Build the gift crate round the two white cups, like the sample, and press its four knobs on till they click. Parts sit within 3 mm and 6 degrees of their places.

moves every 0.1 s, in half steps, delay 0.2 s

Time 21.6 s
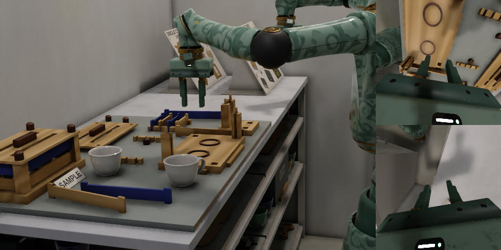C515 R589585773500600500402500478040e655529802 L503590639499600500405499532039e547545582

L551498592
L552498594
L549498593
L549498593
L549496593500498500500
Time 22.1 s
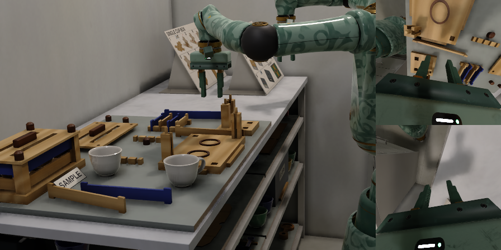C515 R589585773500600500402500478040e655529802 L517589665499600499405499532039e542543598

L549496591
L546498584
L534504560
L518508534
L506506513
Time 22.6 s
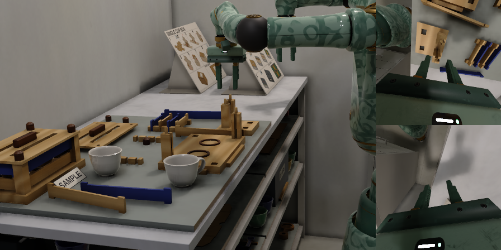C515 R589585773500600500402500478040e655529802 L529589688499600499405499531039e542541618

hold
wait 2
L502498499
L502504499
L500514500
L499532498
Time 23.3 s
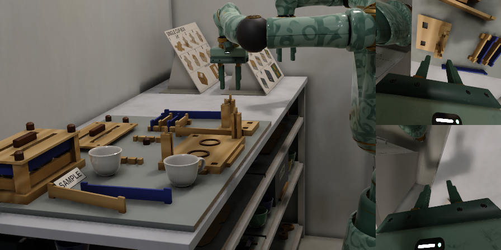C515 R589585773500600500402500478040e655529802 L530590690499600499405499531039e542541620

L501552497
L501562497500502500500
L502558499
L502544499
L502532499
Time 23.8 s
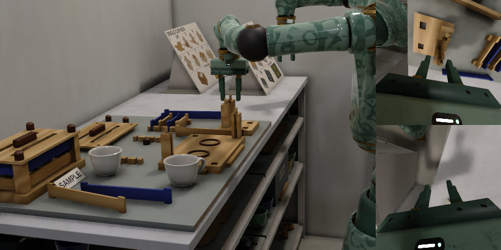C515 R589585773500600500402500478040e655529802 L529603690499600499405499532039e543550619

L500522500
hold
L500500500502500499461
L502498499
hold
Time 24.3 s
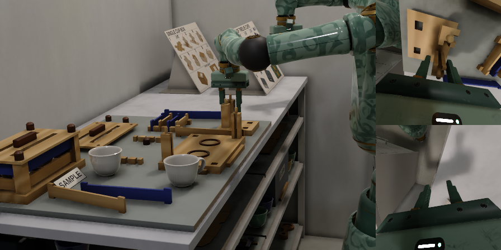C515 R589585773500600500402500478040e655529802 L529610690499600499405499532039e543554620

hold
L500492500
L499476498
L499456498
L499432498500498500500
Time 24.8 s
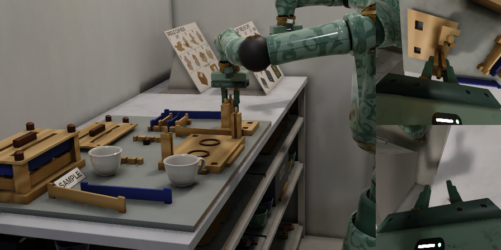C515 R589585773500600500402500478040e655529802 L529608690499600500405499532024e543552619

L499416496498494501500
L495410491498490501500
L488414483499482498500e499446490
L478416472499466498500
L469434460500452500500
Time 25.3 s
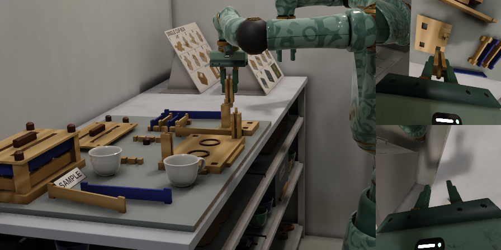C515 R589585773500600500402500478040e655529802 L528588688499600500403499526024e542538617

L465466453498444501500
L461492448497438499500
L458510447499434498500
L458518447500436500500
L460520446498436501500
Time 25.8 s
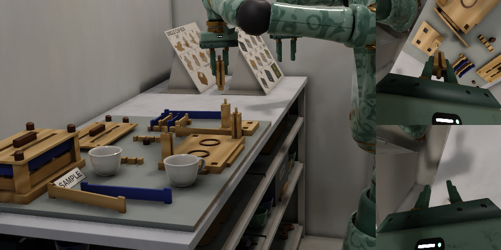C515 R589585773500600500402500478040e655530802 L520577678500600499402499482024e542529610

L460522446498436501500
L459524449498436501500
L461532450500438500500
L462544452500440500500
L468556456498448501500
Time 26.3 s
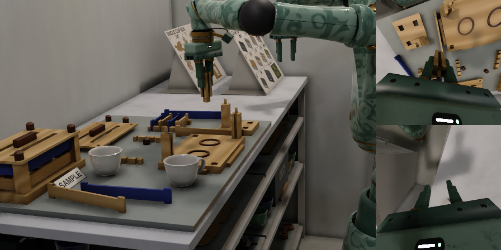C515 R589585773500600500402500478040e655530802 L509583663500600499431499427024e543529601

L479564469498464501500
L488560483501480502500
L495548491501490502500
L501530497
L502512499
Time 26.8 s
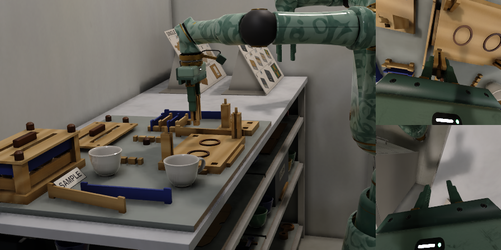C515 R589585773500600500402500478040e655530802 L501600653501600499467499406024e543538596

hold
hold
hold
L500502500501500502500
L498504501501500504500
L498508501
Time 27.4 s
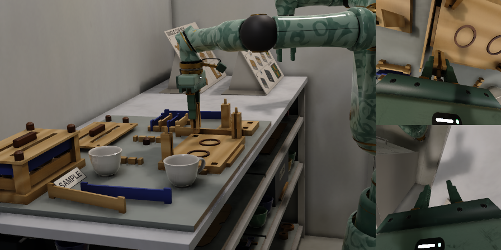C515 R589585773500600500402500478040e655529802 L501603653500600499468499405024e543539596

L500510500
L500510500
L500510500
L502510499
L502512499
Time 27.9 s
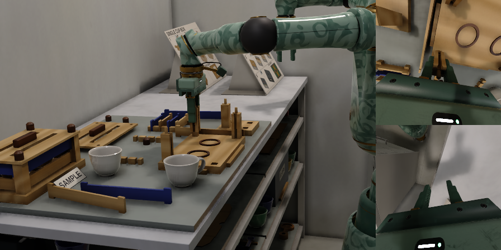C515 R589584773500600500402500478040e655529802 L500605653499600499468499405024e543540596

L500510500
L500510500
L502510499
L502506499
hold
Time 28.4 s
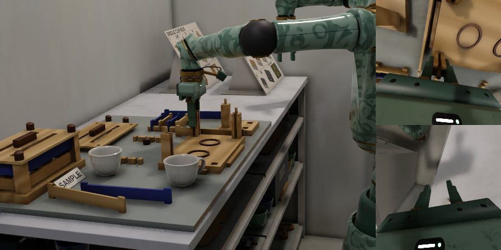C515 R589585773500600500402500478040e655529802 L500609653499600499468499405024e543542596

hold
L502502499500500500512
hold
hold
hold
L500494500
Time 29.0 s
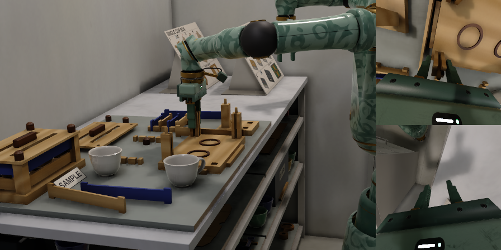C515 R589585773500600500402500478040e655530802 L500609653498600500468499405036e543542596

L500480500
L500460500
L500436500
L506424504
L524430521
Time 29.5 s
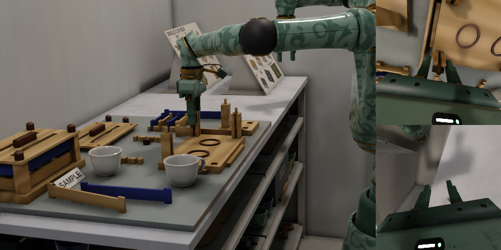C515 R589585773500600500402500478040e655530802 L500603653498600500468499405036e543538595

L544448540
L562472557
L576488567500500500503
L579496568
L570498560501500497504
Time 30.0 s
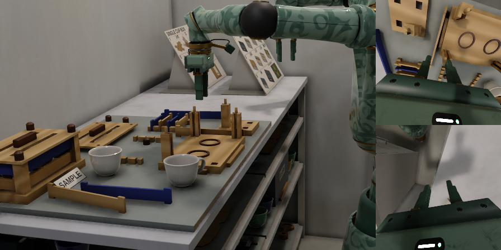C515 R589585773500600500402500478040e655529802 L511589663498600500468499405036e543529600

L549502542
L524506521
L509504507
hold
hold
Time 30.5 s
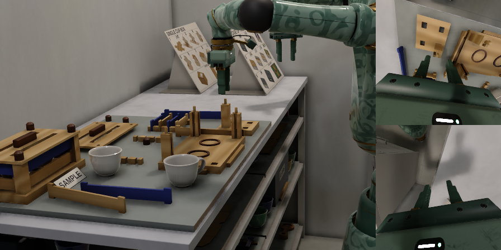C515 R589585773500600500402500478040e655529802 L524590675499600500468499405040e543528606

L500510500
L501526502
L503548501
L502562499
L502560499
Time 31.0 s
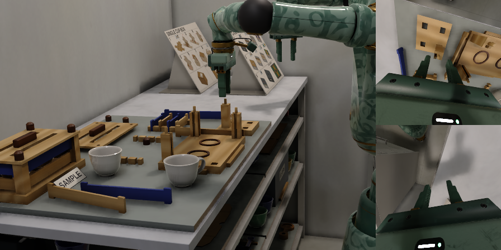C515 R589584773500600500402500478040e655529802 L524594676499600500468500405040e542532606

L502552499
L502538499
L500526500
L500514500
hold
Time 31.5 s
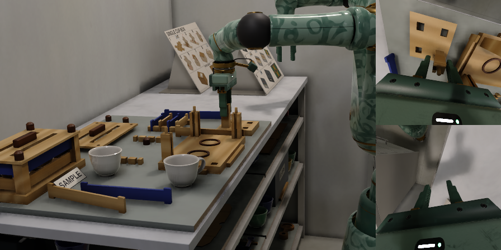C515 R589585773500600500402500478040e655530802 L524608676499600500468500405040e542539607

hold
L502498499500498500460
hold
hold
hold
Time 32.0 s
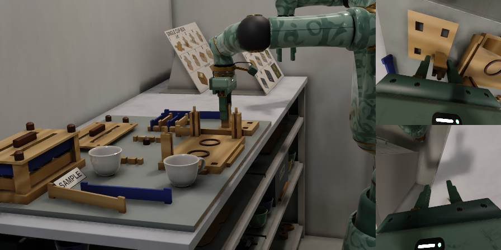C515 R589585773500600500402500478040e655529802 L524610676499600500468500405032e542540607

L500496500
L500482500
L502464499
L501438496
L499420490
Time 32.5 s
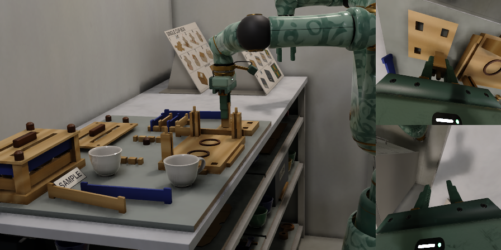C515 R589585773500600500402500478040e655530802 L524607676499600500469499405024e542537607

L498416475
L496422457
L490440434
L486464412
L486490399
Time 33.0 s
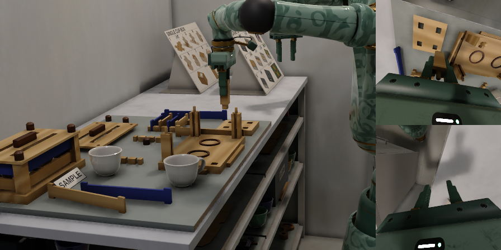C515 R589585773500600500402500478040e655529802 L523586669499600501469500405024e544526597

L484510393
L484520393
L484522393
L485522395498502501500
L484522393
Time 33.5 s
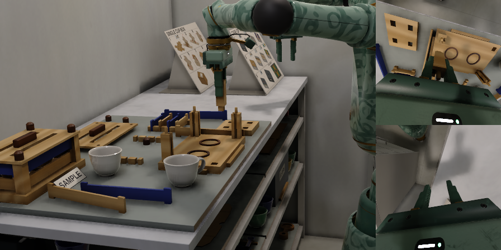C515 R589585773500600500402500478040e655530802 L520586643499600501469500405024e550528577

L486522393
L484522393
L485520395
L485522395
L486524399
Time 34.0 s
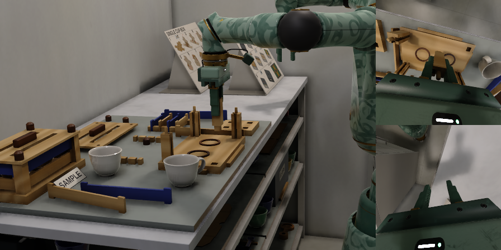C515 R589584773500600500402500478040e655530802 L515593611499600500468500405024e564536555

L487528409
L492530441
L498530475
L500520494
hold
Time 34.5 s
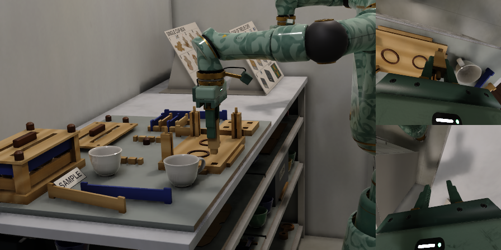C515 R589584773500600500402500478040e655530802 L512600589499600500468500405024e571539548

hold
hold
L500500500
L502504499
L503508501
L502508499
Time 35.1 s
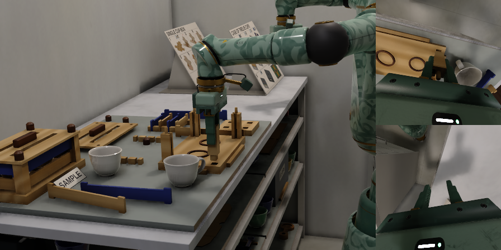C515 R589585773500600500402500478040e655529802 L512603589499600500468500405024e571540548

L500510500
L500510500
L500510500
L502510499
L502510499
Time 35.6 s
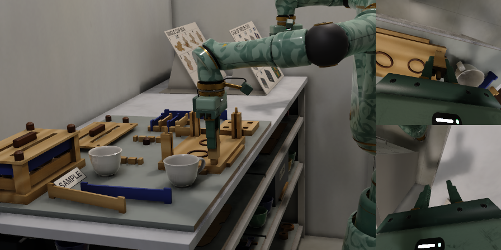C515 R589585773500600500402500478040e655529802 L512606589499600500468500405024e571541548

L500510500
L500510500
L502510499
L502506499
hold
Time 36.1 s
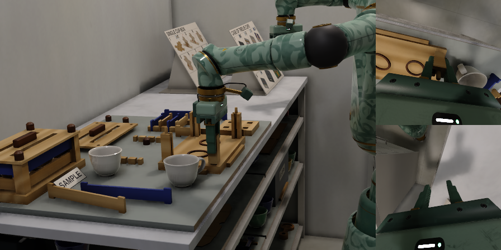C515 R589585773500600500402500478040e655529802 L512609589499600500468500405024e571542548

L500502500
hold
L500500500
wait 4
L500500500500500500512
hold
hold
hold
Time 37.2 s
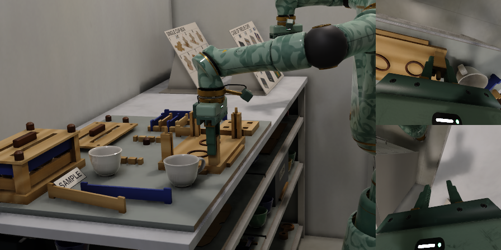C515 R589584773500600500402500478040e655529802 L512609589499600500468500405028e571542548

L502492499
L502480499
L501460502
L500436500
L502422499
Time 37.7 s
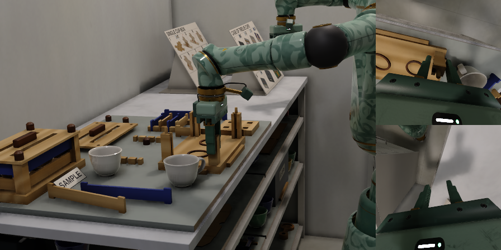C515 R589584773500600500402500478040e655530802 L512607589499600500468500405036e571541548

L502418499
L500424500
L500444500
L500466500
hold
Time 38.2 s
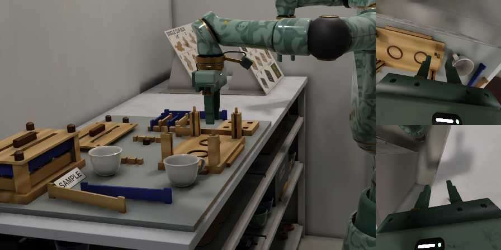C515 R589584773500600500402500478040e655529802 L512586589499600500468500405036e572536548

hold
hold
hold
hold
B502503501
B505509502
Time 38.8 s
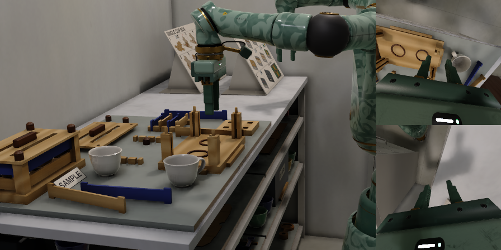C515 R589585773500600500402500478040e655529802 L512584589499600500468500405036e572536548

B508517504
B512524506
B516530508
L499500498 B518535510
B521540511
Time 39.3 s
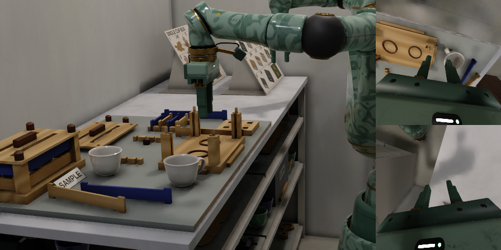C515 R579584763500600500403500476040e644530794 L505584578499600500469500405036e565536538

B523546512
B525549512
B525550513
B526551514
B527552514
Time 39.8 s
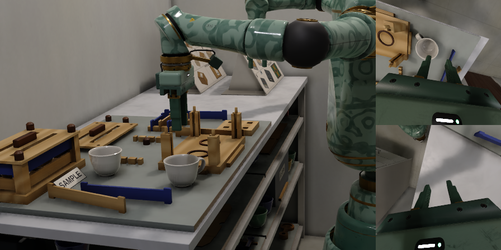C515 R554584739500600500404500472040e618530772 L489584550499600500474500403036e551536513

B526552513
B525550513
B524546512
B522543511
B520539510
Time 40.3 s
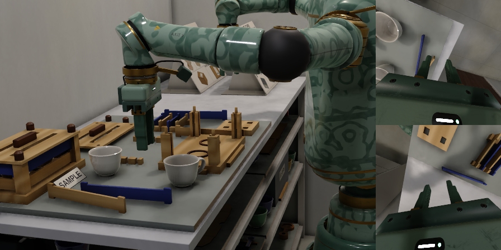C515 R531584713500600500406500467040e596530752 L475584522500600500479500402036e540536491

B518534509
B515528508
B510521506
B507515504
B504507502
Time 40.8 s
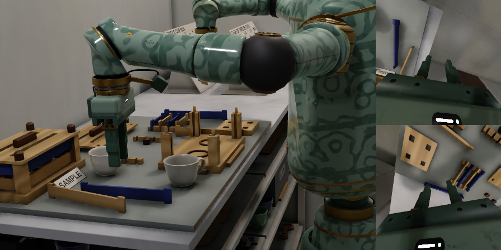C515 R513585693500600500407500464040e574529731 L464584499500600500482500402036e529536468

hold
hold
hold
hold
hold
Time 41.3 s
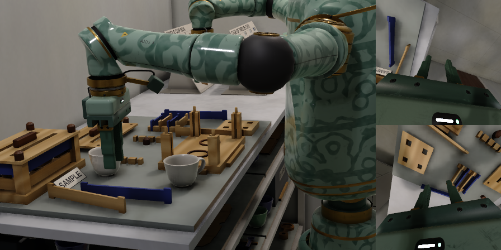C515 R512585691500600500407500464040e572529730 L464583497499600500482500402036e528536466

hold
hold
hold
R500498500500500500495
R494492502500504500500
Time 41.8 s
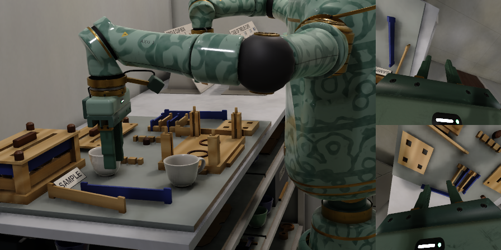C515 R512584691500600500407500463040e572529730 L464584497499600500482500402036e529536466

R482488504500510500494
R461508509500524500500
R442534516500536500494
R431548520501544502500
R426552519501546502495
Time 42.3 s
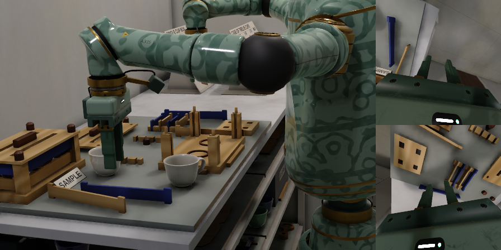C515 R503587693501600500402500480023e566529728 L464584497499600500482500402036e529536466

R424552520501546502500
R424552520501546502500
R434554519501540504500
R448554514501534504500
R467544509501520502500
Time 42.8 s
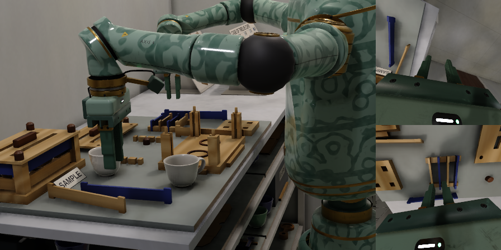C515 R485600698501600500402501519018e552532724 L464584497499600500482500402036e529536466

R487532505501508502500
R498516501
hold
R501500502
hold
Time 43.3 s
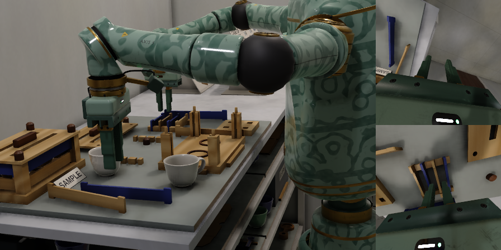C515 R479609700500600500405500532018e546537721 L464584497499600500482500402036e529536466

R502502499
R502510499
R502522499
R502534499
R503540501
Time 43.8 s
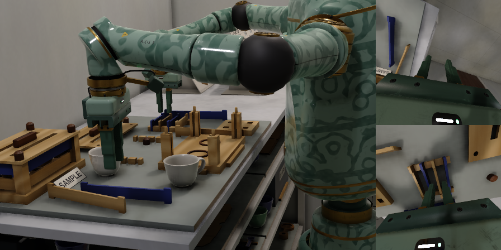C515 R479611700499600500405499532018e546537721 L464584497499600500482500402036e529536466

R503536501
R500528500
R500514500
R502504499500500500482
hold
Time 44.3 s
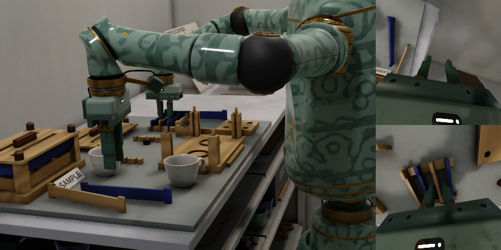C515 R479620700499600500405499532018e545542720 L464584497499600500482500402036e529536466

hold
hold
R500496500
R500482500
R503464497500504500500
R513444483500514500500
